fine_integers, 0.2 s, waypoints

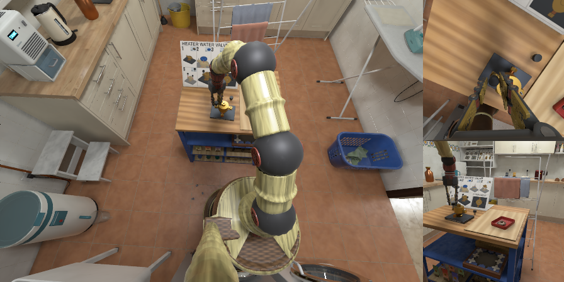R 691 159 117, 1 0 -100, 44 -90 0, 31. Camera 40 194 956, 41 0 -91, 0 -100 0
69085,15922,11743,30595,7040,74,3072

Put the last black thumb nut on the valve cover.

69173,15904,11714,30600,7025,8,3373
